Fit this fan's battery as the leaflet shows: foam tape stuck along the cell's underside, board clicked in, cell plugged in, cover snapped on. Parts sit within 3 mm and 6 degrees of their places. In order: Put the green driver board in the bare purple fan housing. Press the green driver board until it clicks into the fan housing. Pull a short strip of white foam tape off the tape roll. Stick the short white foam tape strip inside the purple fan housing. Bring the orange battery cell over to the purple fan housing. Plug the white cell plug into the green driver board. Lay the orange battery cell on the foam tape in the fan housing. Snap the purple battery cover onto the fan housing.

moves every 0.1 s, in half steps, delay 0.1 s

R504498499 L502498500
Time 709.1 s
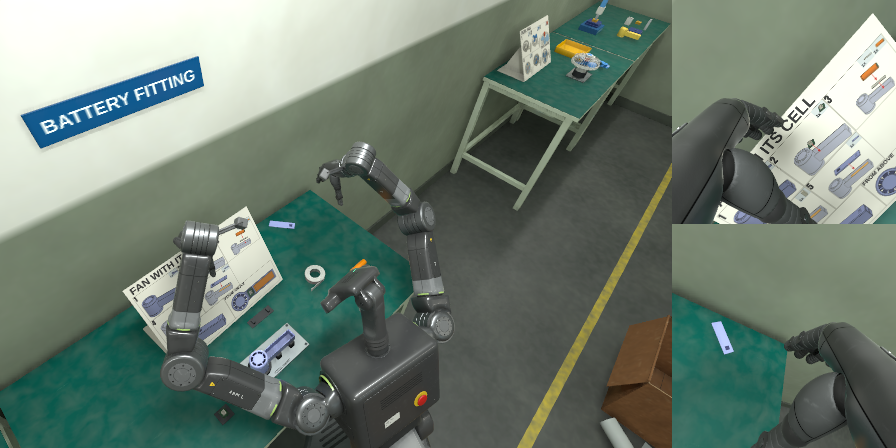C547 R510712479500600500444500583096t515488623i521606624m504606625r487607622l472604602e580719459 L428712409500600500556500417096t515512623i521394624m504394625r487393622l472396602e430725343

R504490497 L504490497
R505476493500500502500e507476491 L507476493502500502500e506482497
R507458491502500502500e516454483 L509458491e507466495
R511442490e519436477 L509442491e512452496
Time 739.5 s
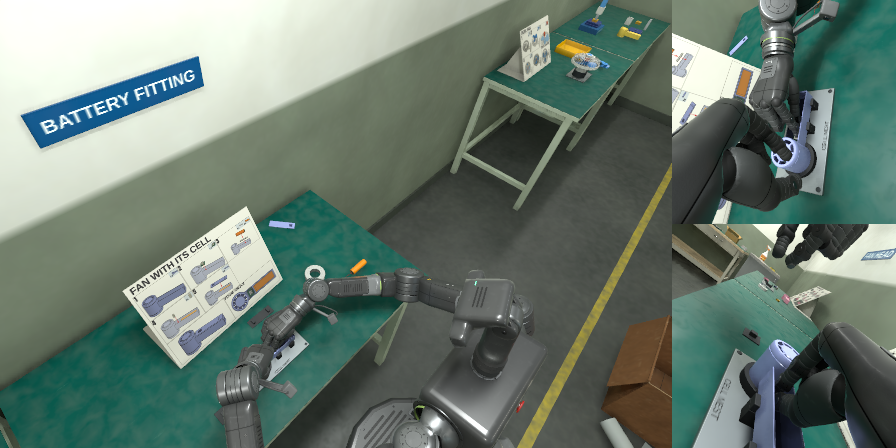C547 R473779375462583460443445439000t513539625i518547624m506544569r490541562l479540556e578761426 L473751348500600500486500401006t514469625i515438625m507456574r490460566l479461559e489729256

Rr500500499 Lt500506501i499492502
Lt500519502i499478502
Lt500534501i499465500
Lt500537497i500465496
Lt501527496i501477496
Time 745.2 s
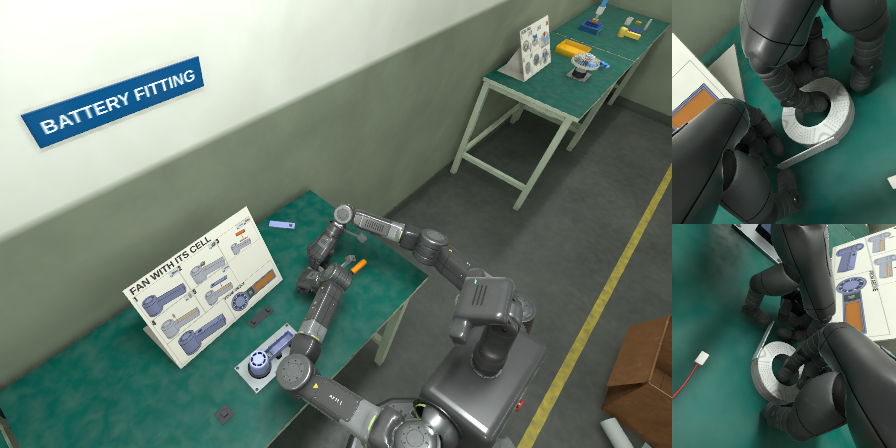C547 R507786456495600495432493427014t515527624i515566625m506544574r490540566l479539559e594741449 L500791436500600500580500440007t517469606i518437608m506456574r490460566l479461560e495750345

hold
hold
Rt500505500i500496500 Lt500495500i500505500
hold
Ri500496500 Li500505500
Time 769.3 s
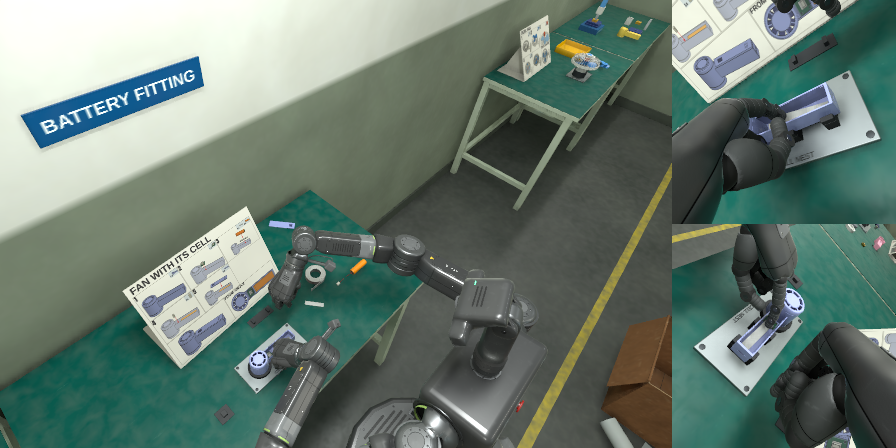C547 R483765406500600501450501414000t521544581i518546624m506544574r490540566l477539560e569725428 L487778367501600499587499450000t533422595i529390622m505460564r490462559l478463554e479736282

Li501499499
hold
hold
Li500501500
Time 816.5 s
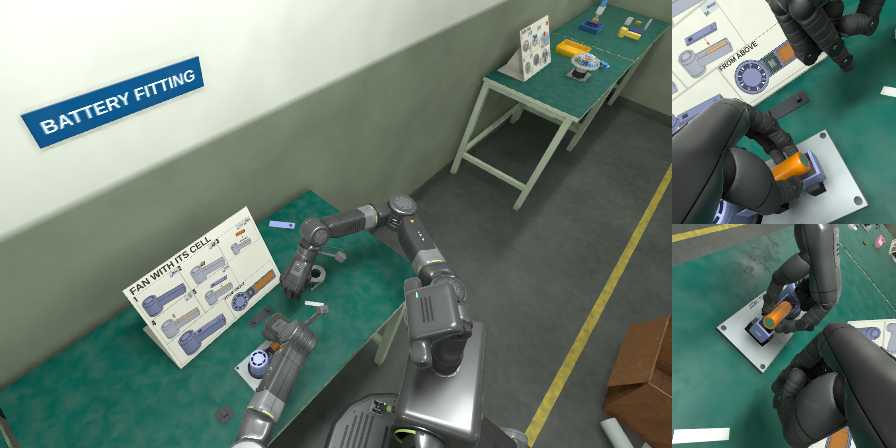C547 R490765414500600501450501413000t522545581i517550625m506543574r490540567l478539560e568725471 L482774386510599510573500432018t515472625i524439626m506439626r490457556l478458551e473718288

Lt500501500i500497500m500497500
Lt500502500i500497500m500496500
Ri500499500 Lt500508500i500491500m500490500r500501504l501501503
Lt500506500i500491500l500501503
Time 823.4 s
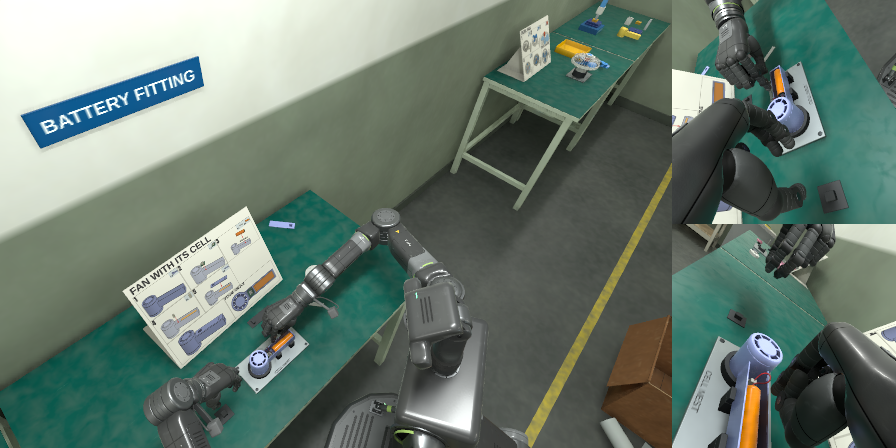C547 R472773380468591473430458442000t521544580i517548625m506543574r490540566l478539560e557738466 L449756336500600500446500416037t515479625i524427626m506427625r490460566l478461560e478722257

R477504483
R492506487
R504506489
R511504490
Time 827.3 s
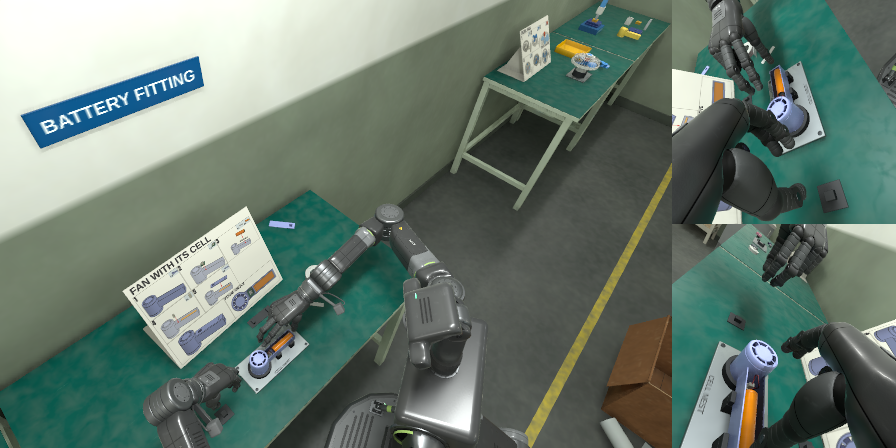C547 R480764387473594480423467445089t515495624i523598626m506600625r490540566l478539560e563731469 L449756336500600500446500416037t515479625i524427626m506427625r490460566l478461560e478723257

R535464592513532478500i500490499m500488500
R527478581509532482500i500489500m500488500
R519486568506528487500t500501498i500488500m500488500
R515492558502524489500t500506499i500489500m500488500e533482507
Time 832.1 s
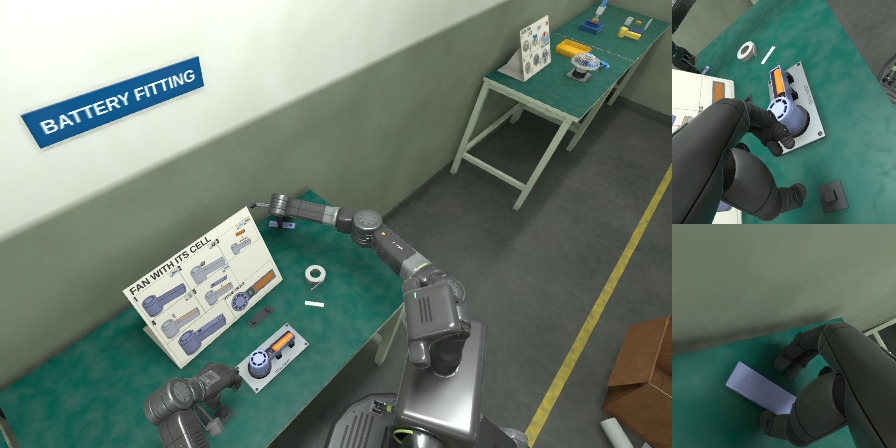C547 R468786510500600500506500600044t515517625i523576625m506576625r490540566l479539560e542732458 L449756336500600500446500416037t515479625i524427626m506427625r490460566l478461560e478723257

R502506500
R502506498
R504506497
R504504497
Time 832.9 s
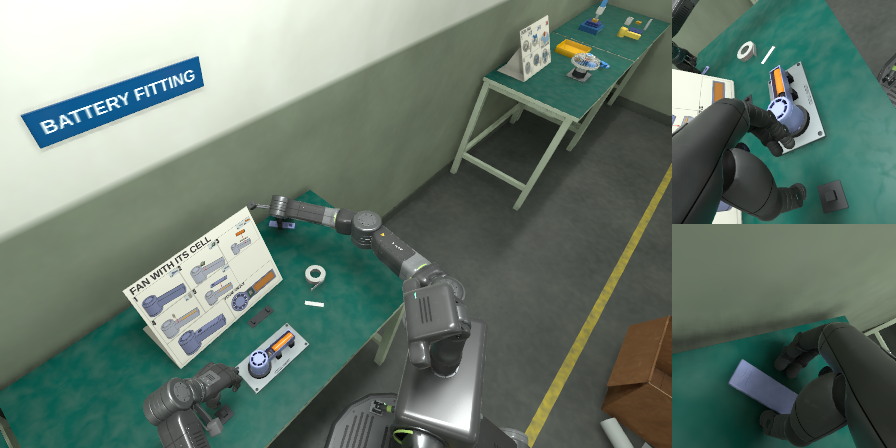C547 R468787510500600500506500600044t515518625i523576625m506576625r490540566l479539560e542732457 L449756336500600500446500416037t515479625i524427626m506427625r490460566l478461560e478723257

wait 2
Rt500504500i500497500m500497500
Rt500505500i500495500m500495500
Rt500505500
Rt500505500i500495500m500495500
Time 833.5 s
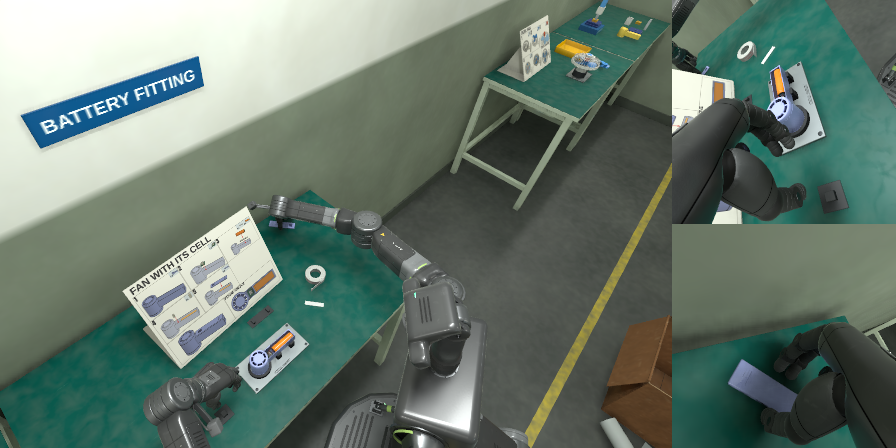C547 R468787510500600500506500600035t515522625i523572625m506572625r490540566l479539560e542732457 L449756336500600500446500416037t515479625i524427626m506427625r490460566l478461560e478723257

Rt500504500i500496500m500495500
Rt500505500i500496500m500495500
Rt500505500i500496500m500495500
Rt499505500i500496500m500495500
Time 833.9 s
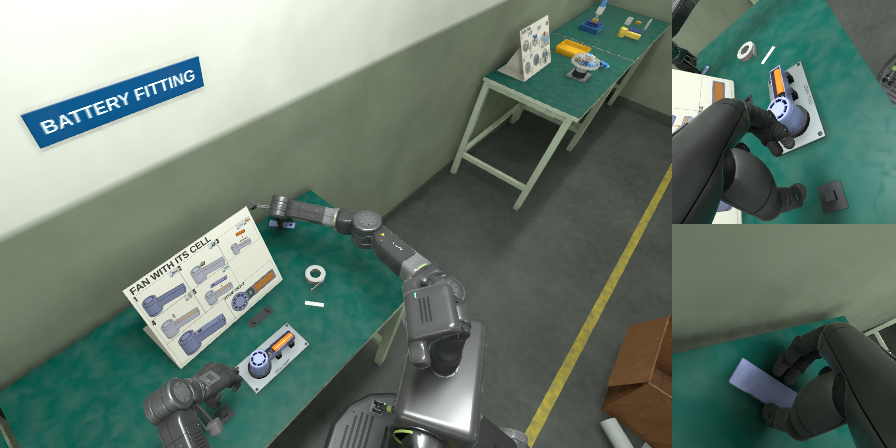C547 R468787510500600500506500600025t516527625i523567625m506566625r490540566l479539560e542732457 L449756336500600500446500416037t515479625i524427626m506427625r490460566l478461560e478723257

Rt499505500i500496500m500495500
Rt500500499i500495500m500501500
Ri500495500
Rt500506499i500499500m500497499
Rt500510498i500498498m500494498r500500497l500500498
Rt501511498l500500497
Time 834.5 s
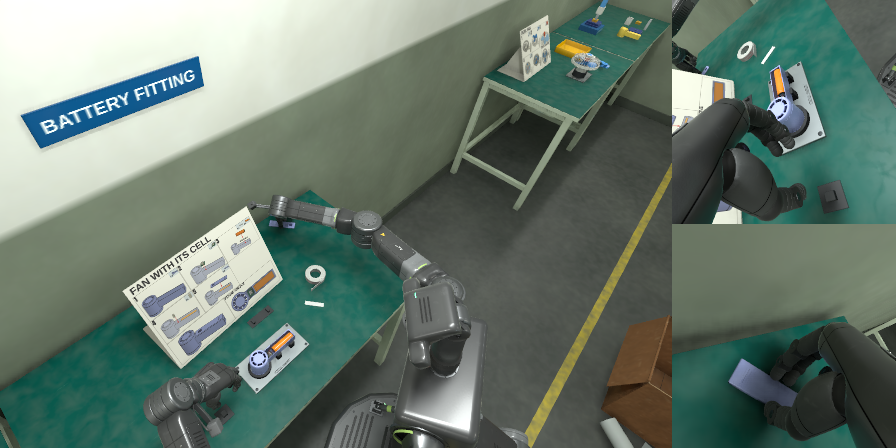C547 R468787510500600500506500600020t515529624i524563626m506565625r490540566l479539560e542732457 L449756336500600500446500416037t515479625i524427626m506427625r490460566l478461560e478723257

Rt501508498i499498499r500500497
Rt501507498r500500497l501500497
Ri500499500r500500497
Ri500499500r500500497l501501498
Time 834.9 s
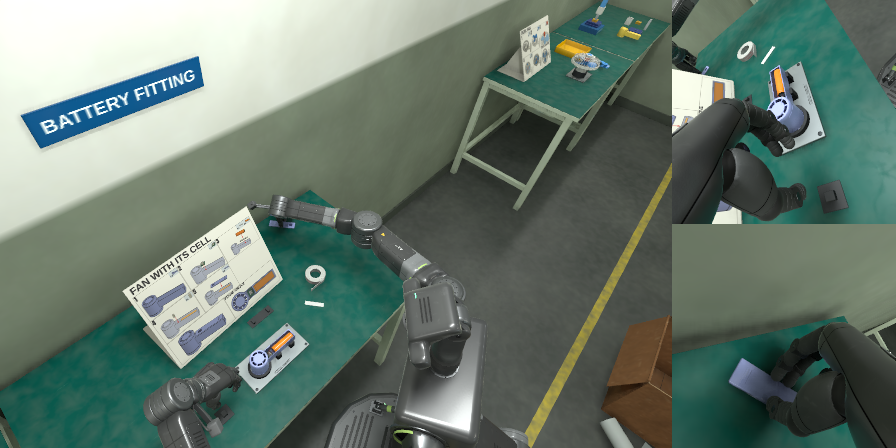C547 R468787510500600500506500600015t515533624i523562624m506564625r490540562l479539556e542732457 L449756336500600500446500416037t515479625i524427626m506427625r490460566l478461560e478723257

Rr500500497l500501498
hold
R502496498r500501497l500500498
R502490498
R502482500l500501498
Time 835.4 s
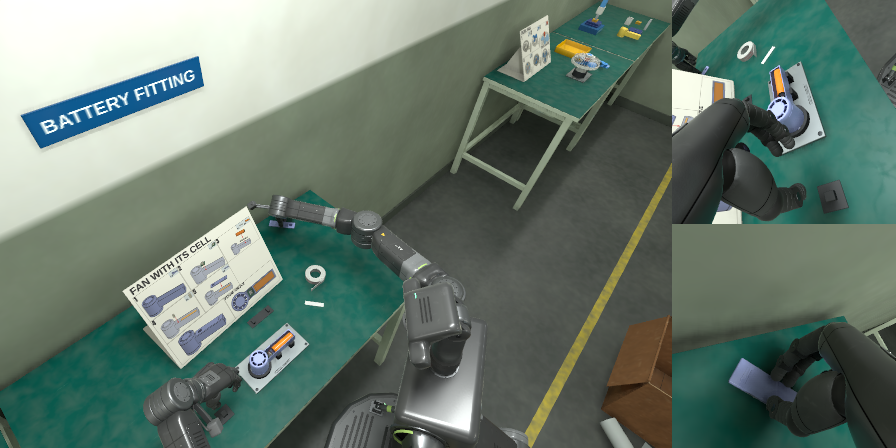C547 R468787510500600500506500600015t515533624i523562625m506564625r490541558l479540553e542732457 L449756336500600500446500416037t515479625i524427626m506427625r490460566l478461560e478723257

R504478499
R504476497r499501499
R502478498
R502484498r500501499l500501499
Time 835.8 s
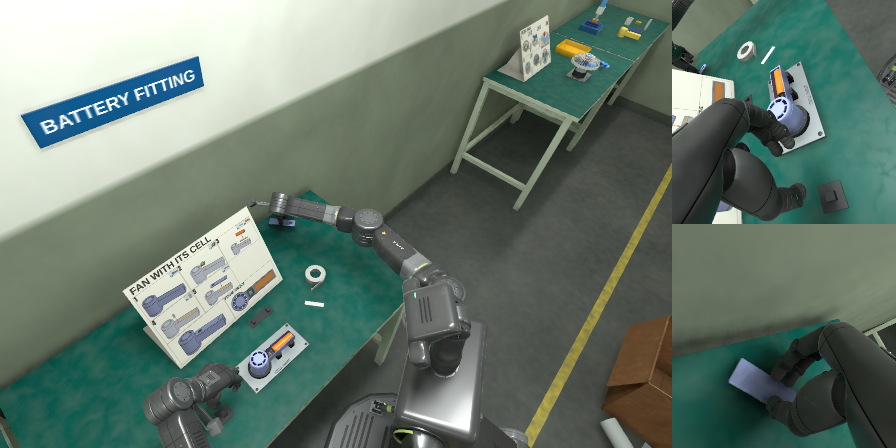C547 R468783510500600500506500600015t515533624i523562625m506564625r490541557l478541551e542730458 L449756336500600500446500416037t515479625i524427626m506427625r490460566l478461560e478723257

R502492498
hold
R502496500r499502499
hold
R505490495500498500500
R518468487500484500500
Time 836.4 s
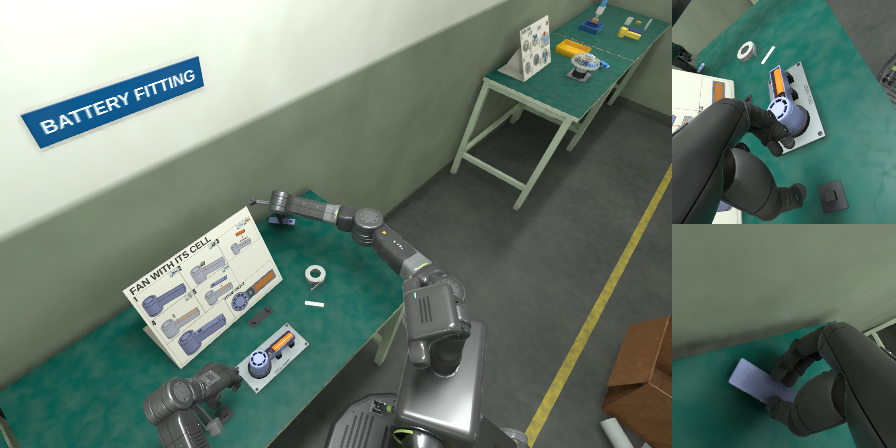C547 R468782510500600500506500600015t515533624i523562625m506564625r490543555l478542551e543730458 L449756336500600500446500416037t515479625i524427626m506427625r490460566l478461560e478723257

R533448479500470500500
R547444464498456500500
R555454449498446500500
R562466433500438500500
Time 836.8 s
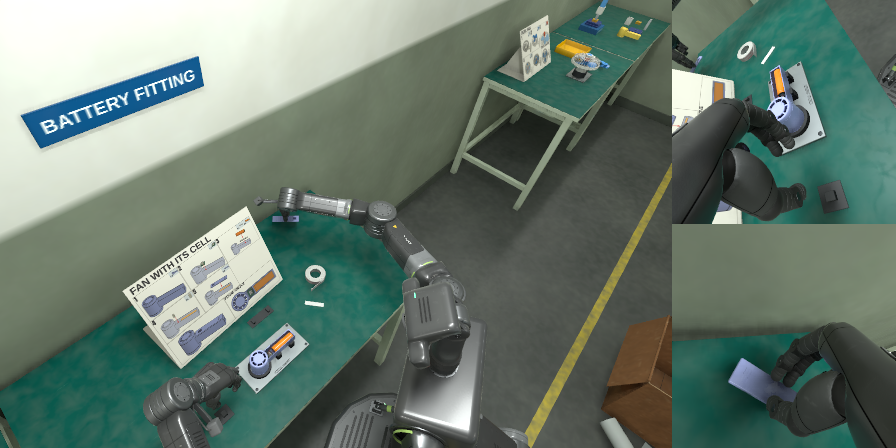C547 R475773504500600500482500598015t515533624i523562625m506564625r489543555l478542551e561727469 L449756336500600500446500416037t515479625i524427626m506427625r490460566l478461560e478723257

R565476423500434500500e617490534
R564482419498434498500
R560484418498432498500
R551484417498432500500
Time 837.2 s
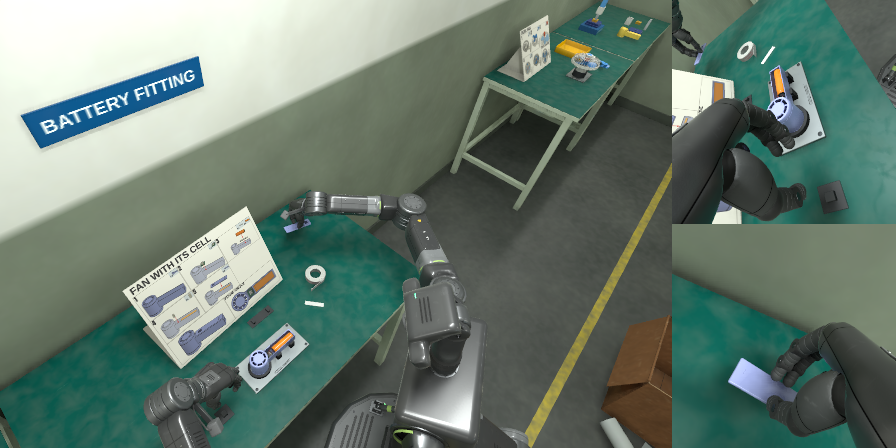C547 R487769489500600500441500581015t515533624i523562625m506564625r489543555l478542551e584726474 L449756336500600500446500416037t515479625i524427626m506427625r490460566l478461560e478723257

R543488416498432500500
R533488414498432498500
R525490413498432498500
R520490412498430500500
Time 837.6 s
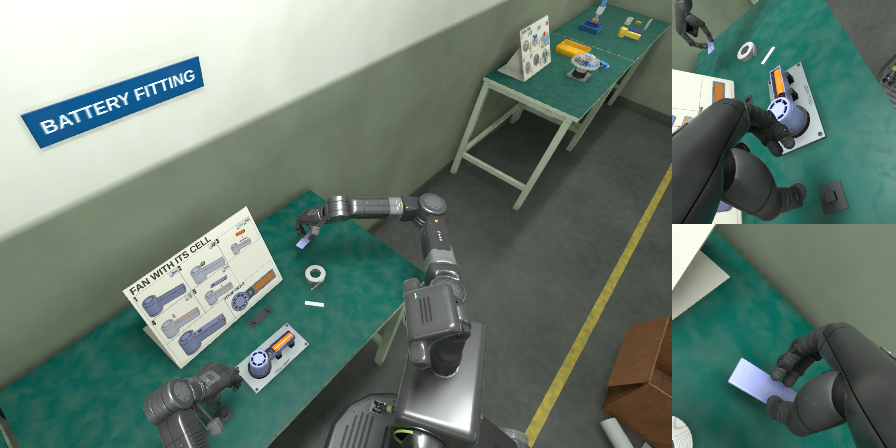C547 R495766472500600500411500545015t515533624i523562625m506564625r489543555l478542551e596726474 L449756336500600500446500416037t515479625i524427626m506427625r490460566l478461560e478723257

R518492412498430500500
R517490414500432500500
R517492414500432500500
R517490414498432500500e496494501
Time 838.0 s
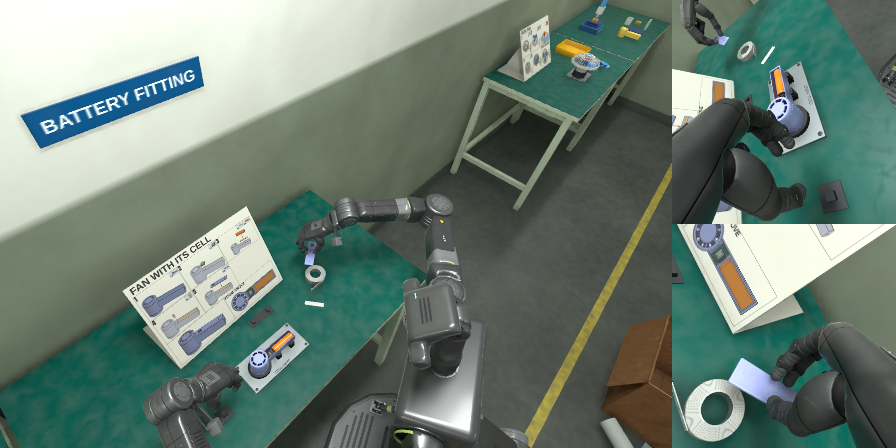C547 R498765455500600501400500498015t515533624i523562625m506564625r489543555l478542551e598726474 L449756336500600500446500416037t515479625i524427626m506427625r490460566l478461560e478723257

R515492415498432500500
R511490417498432500500
R507494420500432498500
R500494421500434498500
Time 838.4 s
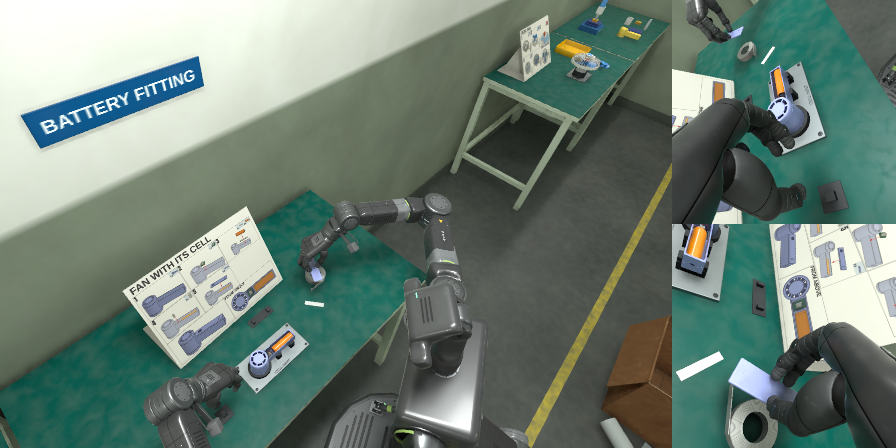C547 R501764438500600500412500452015t515533624i523562625m506564625r489543555l478542551e593725474 L449756336500600500446500416037t515479625i524427626m506427625r490460566l478461560e478723257

R491494420498432500500
R486494423498432500500e420502495
R482494424500432500500e409500488
R480494426500434500500e406502483
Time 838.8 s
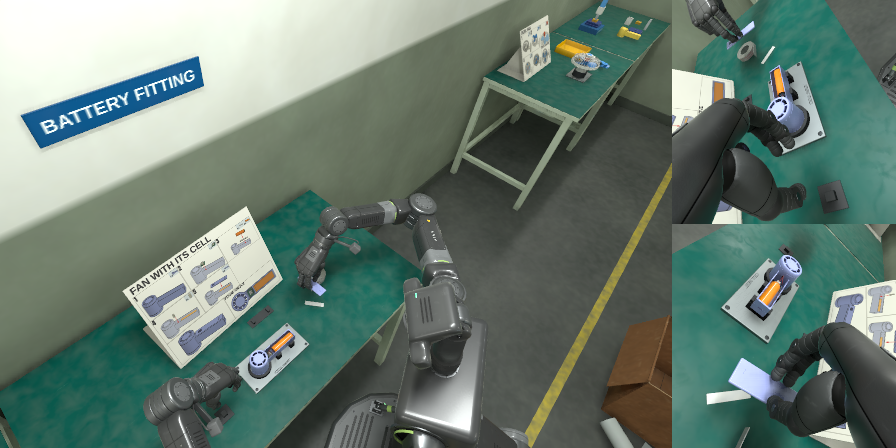C547 R499763423500600500445500416015t515533624i523562625m506564625r489543555l478542551e578726473 L449756336500600500446500416037t515479625i524427626m506427625r490460566l478461560e478723257

R480496426500434500500
R482498426500434500500
R480496426500434500500
R478496429500434500500
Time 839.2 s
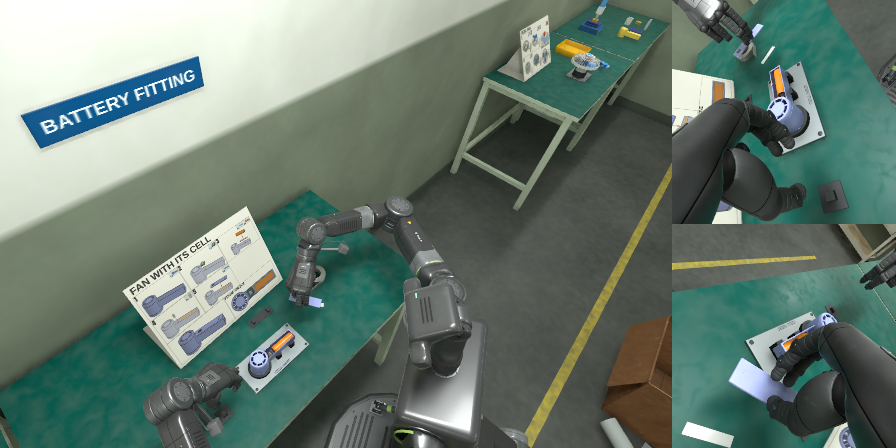C547 R495763408500600500490500401015t515533624i523562625m506564625r489543555l478542551e557727467 L449756336500600500446500416037t515479625i524427626m506427625r490460566l478461560e478723257

R475496431500434500500e398498443
R471498434500434500500e398496433
R468500438500434500500e403496424
R465504443500434500500e407498416
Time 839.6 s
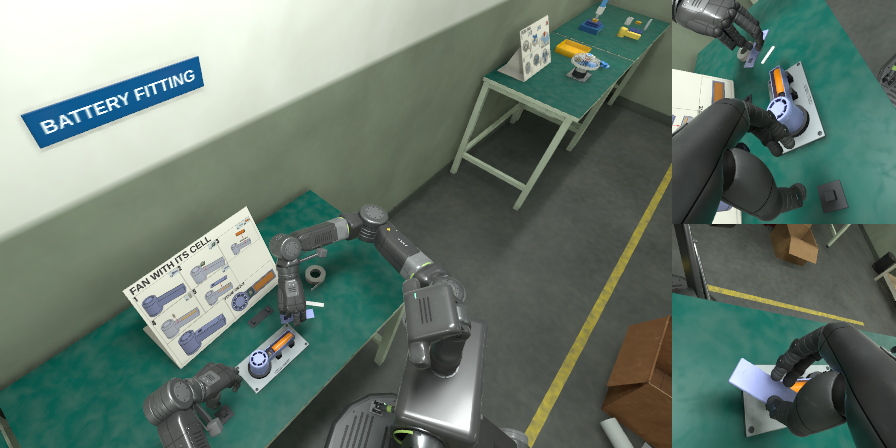C547 R489762394500600500536500407015t515533624i523562625m506564625r489543555l478542551e537727454 L449756336500600500446500416037t515479625i524427626m506427625r490460566l478461560e478723257

R463506447500436500500
R469510456500450500500
R477514467500464502500
R485522482500482502500
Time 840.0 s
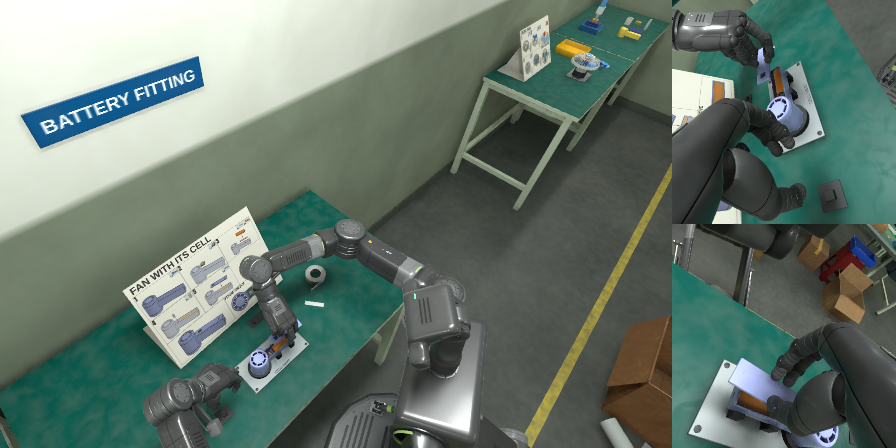C547 R481764383501600500570499429015t515533624i523562625m506564625r489543555l478542551e523727438 L449756335500600500446500416037t515479625i524427626m506427625r490460566l478461560e478723257

R492524489
R497516496
hold
hold
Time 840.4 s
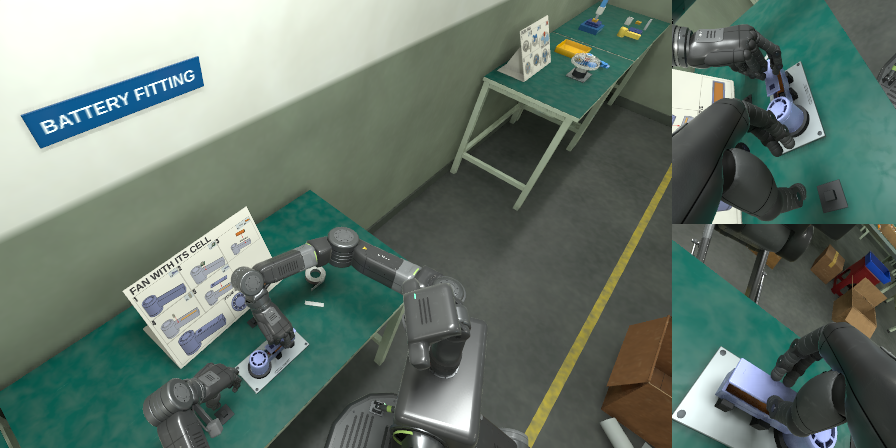C547 R479768381500600500574500432015t515533624i523562625m506564625r489543555l478542551e522729436 L449756335500600500446500416037t515479625i524427626m506427625r490460566l478461560e478723257

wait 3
R505498503
hold
R503498504
hold
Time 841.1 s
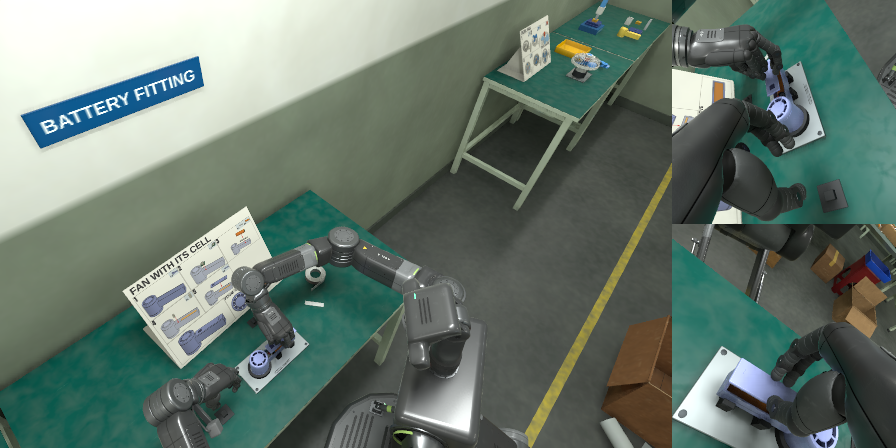C547 R479768382500600500574500432015t515533624i523562625m506564625r489543555l478542551e522729437 L449756335500600500446500416037t515479625i524427626m506427625r490460566l478461560e478723257

hold
hold
R502500500502498500500
R500504500502498498500
R500508498
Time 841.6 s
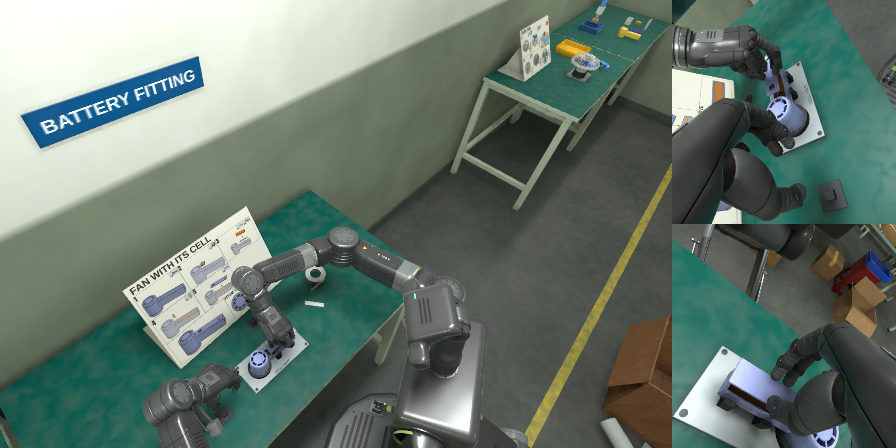C547 R479769382500600501574500433015t515533624i523562625m506564625r489543555l478542551e521729436 L449756335500600500446500416037t515479625i524427626m506427625r490460566l478461560e478723257

R500510498501498496500
R498510498
R500508498
R500508500
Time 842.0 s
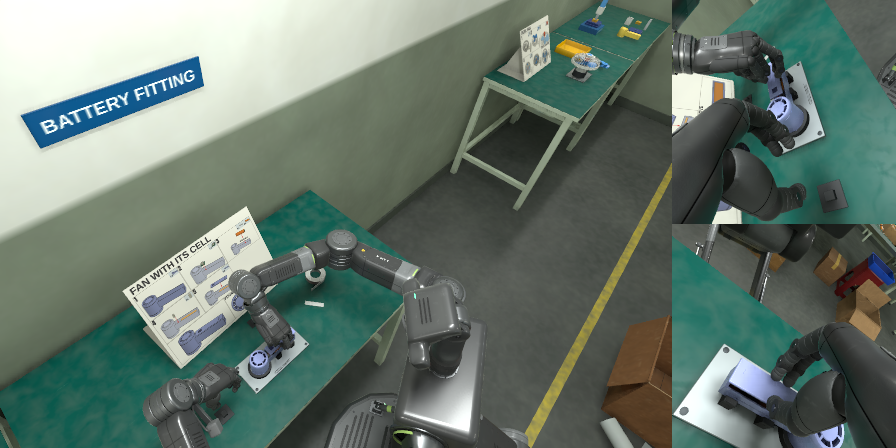C547 R478771381503600501575499434015t515533624i523562625m506564625r489543555l478542551e520730434 L449756335500600500446500416037t515479625i524427626m506427625r490460566l478461560e478723257

R502508500
R502508500
R502506500
R502504502
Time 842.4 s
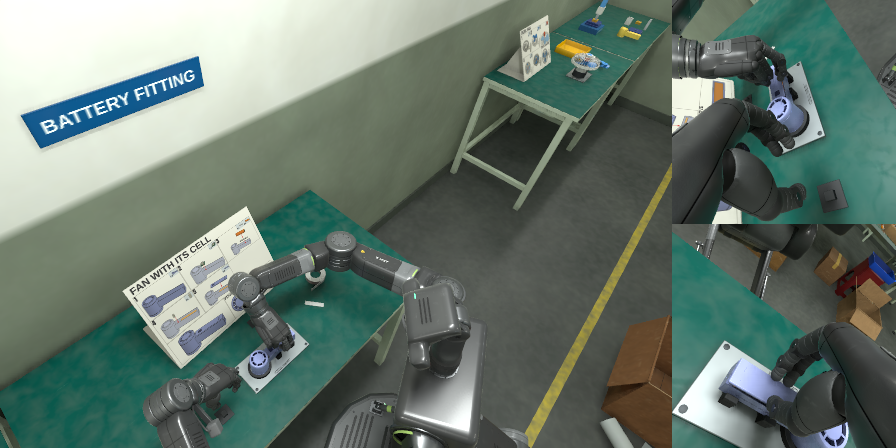C547 R478773381503600501575499434015t515533624i523562625m506564625r489543555l478542551e520731434 L449756335500600500446500416037t515479625i524427626m506427625r490460566l478461560e478723257

R502504502
R502506502
R502508502
R502498502
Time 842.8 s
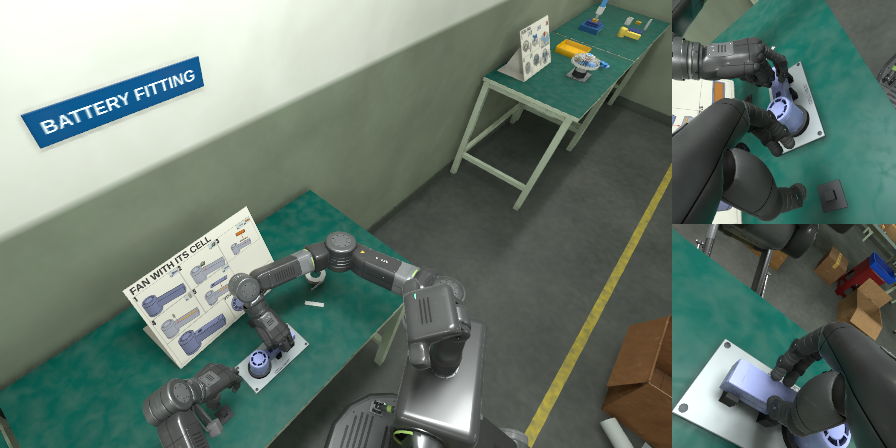C547 R478774381502600501575499434015t515533624i523562625m506564625r489543555l478542551e520732434 L449756335500600500446500416037t515479625i524427626m506427625r490460566l478461560e478723257

hold
hold
hold
hold
hold
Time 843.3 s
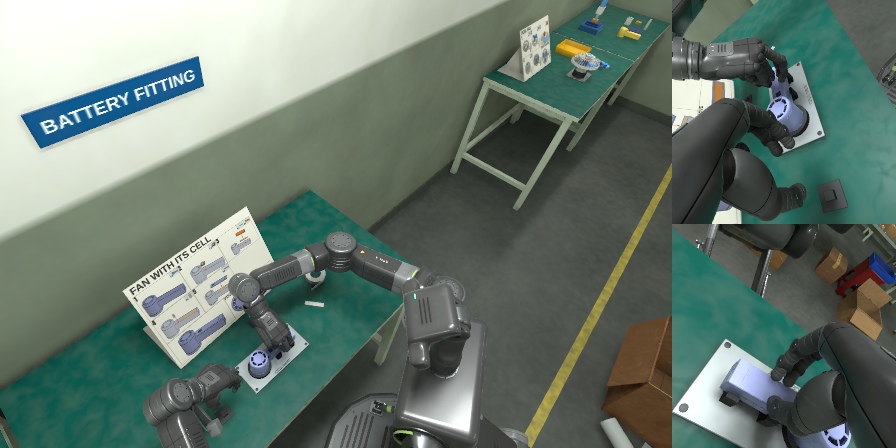C547 R478774381503600501575499434015t515533624i523562625m506564625r489543555l478542551e520732434 L449756335500600500446500416037t515479625i524427626m506427625r490460566l478461560e478723257

hold
Rt500504499i500501500m500497499r500499501l500500501
Rt500495500i500507500m500504500l501499503
Rt500486501i501513501m500511501r501496506l501498507
Rt500484501i501513501m500513501r500498509l501498505
Rt500487500m500509500r500499508l500499503
Rt500494500r500501504l500500502
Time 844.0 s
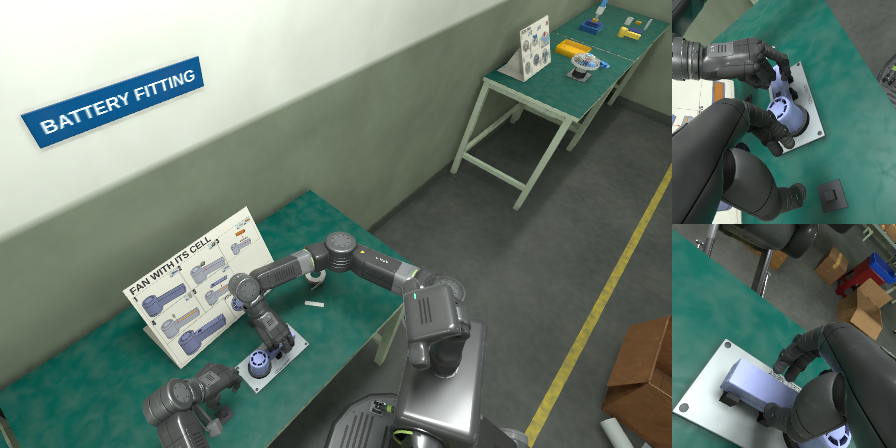C547 R478774381503600501575499434039t515520624i524575626m506575626r490540563l479540556e520732434 L449756335500600500446500416037t515479625i524427626m506427625r490460566l478461560e478723257

Rr500500502
hold
Rl500500502
hold
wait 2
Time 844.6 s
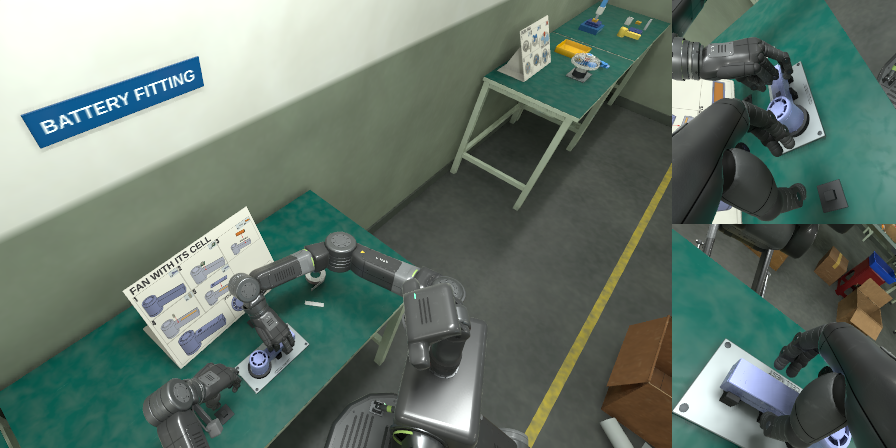C547 R478774381503600501575499434045t515516624i524576626m506577625r490540566l478540559e520732434 L449756335500600500446500416037t515479625i524427626m506427625r490460566l478461560e478723257

R502490502l501499500
R502480502
R504470499
R504466501
R511464504
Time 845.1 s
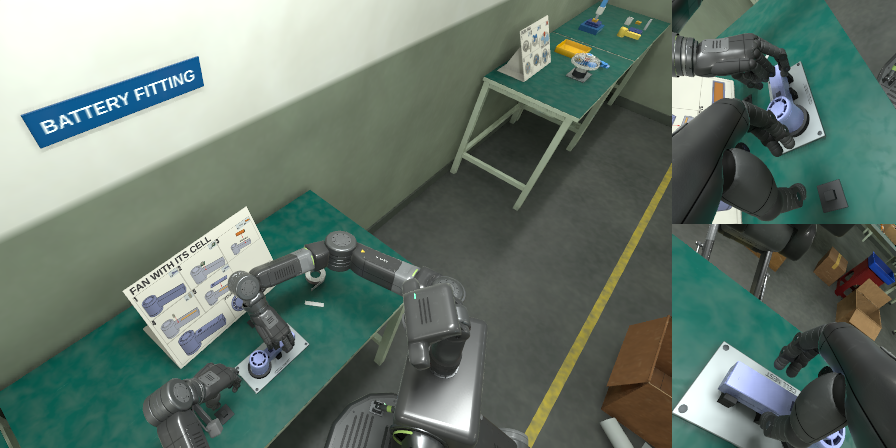C547 R478770381503600501575499433045t515516624i524576626m506577625r490540566l479539560e520730434 L449756335500600500446500416037t515479625i524427626m506427625r490460566l478461560e478723257

R517462507
R532458513
R546456519
R559454525e532480546
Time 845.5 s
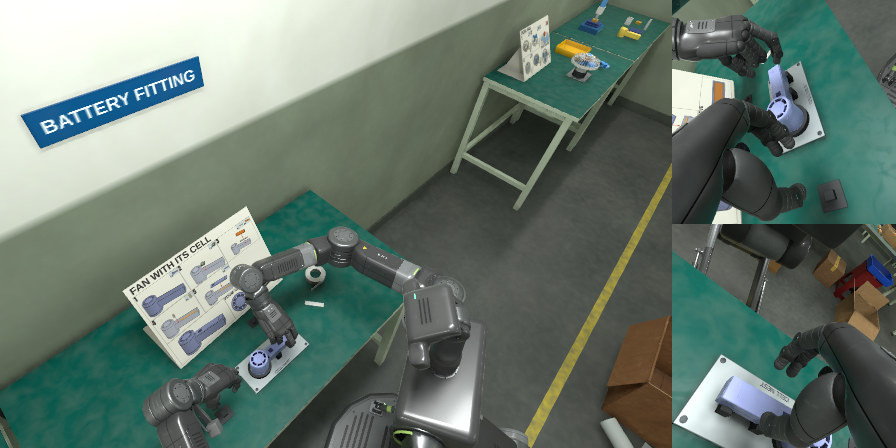C547 R483762383502600502575499434045t515516624i524576626m506577625r490540566l479539559e523727439 L449756335500600500446500416037t515479625i524427626m506427625r490460566l478461560e478723257

R567448528
R556458521
R530480511
hold
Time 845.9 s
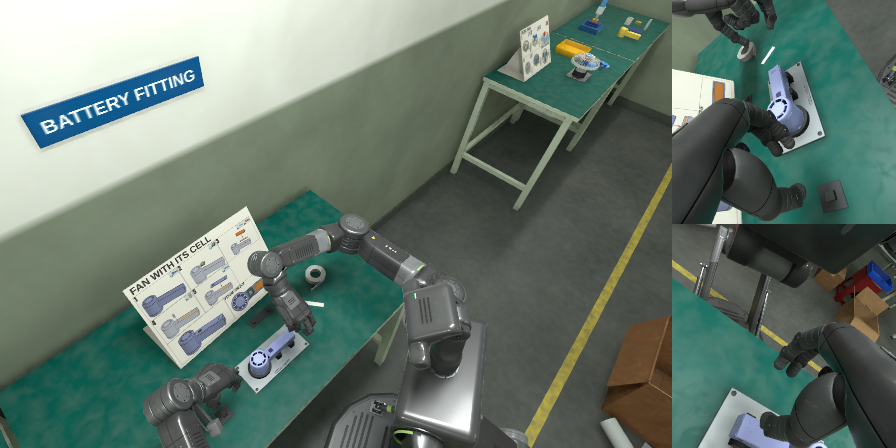C547 R494753387502600501575500434045t515516624i524576626m506577625r490540566l479539559e529724446 L449756335500600500446500416037t515479625i524427626m506427625r490460566l478461560e478723257

hold
hold
hold
hold
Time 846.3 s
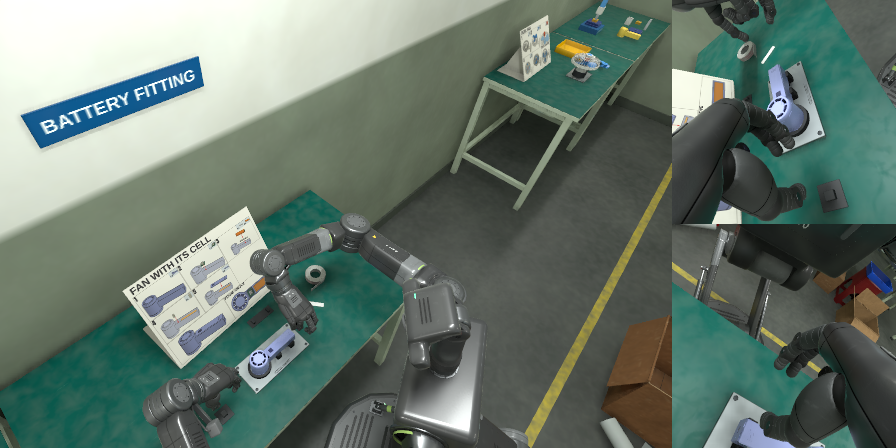C547 R494754387503600501575499434045t515516624i524576626m506577625r490540566l479539559e529724446 L449756335500600500446500416037t515479625i524427626m506427625r490460566l478461560e478723257

hold
R502498500
hold
hold
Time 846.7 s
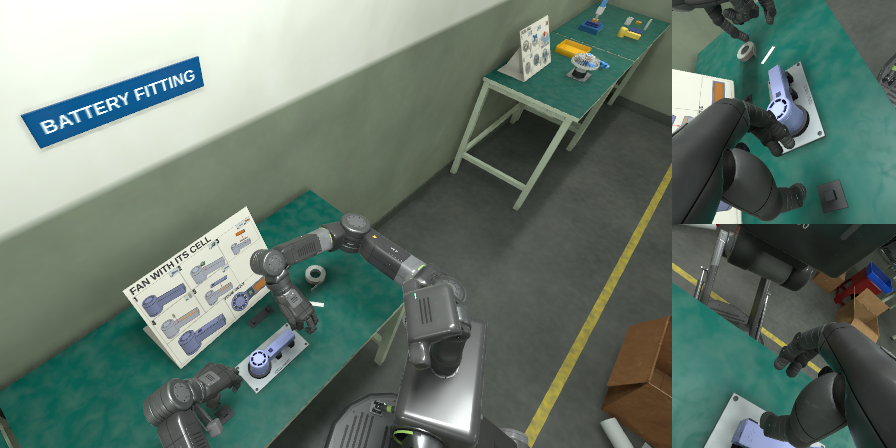C547 R494754387503600501575499434045t515516624i524576626m506577625r490540566l479539559e529724446 L449756335500600500446500416037t515479625i524427626m506427625r490460566l478461560e478723257

hold
hold
hold
hold
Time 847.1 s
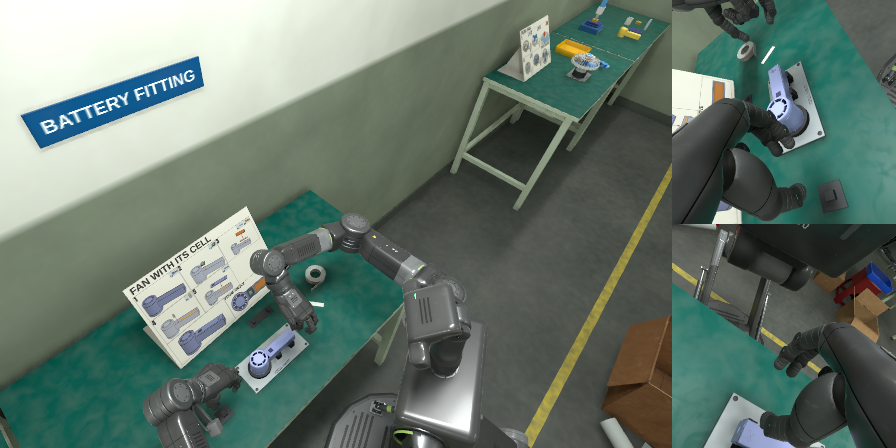C547 R494754387503600501575499434045t515516624i524576626m506577625r490540566l479539559e529724446 L449756335500600500446500416037t515479625i524427626m506427625r490460566l478461560e478723257

done
